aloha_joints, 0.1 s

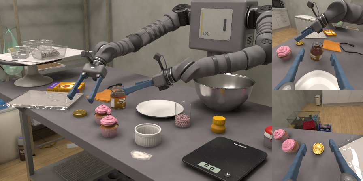R joints 63 23 -54 54 -149 51 1, 866 -217 73, 76 17 -63, 21 -98 0, 86. L joints 71 22 -84 64 -55 39 -82, 698 -74 100, 25 -89 -39, -97 -25 -6, 98. Camera 1610 691 463, -74 -61 -30, -63 77 0
[1.240, 0.377, -1.462, 1.121, -0.962, 0.673, -1.439, 0.79, 1.099, 0.395, -0.934, 0.943, -2.603, 0.891, 0.012, 0.69]

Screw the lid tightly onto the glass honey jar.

[1.209, 0.350, -1.457, 1.090, -0.946, 0.624, -1.390, 0.79, 1.099, 0.396, -0.934, 0.944, -2.602, 0.890, 0.011, 0.69]
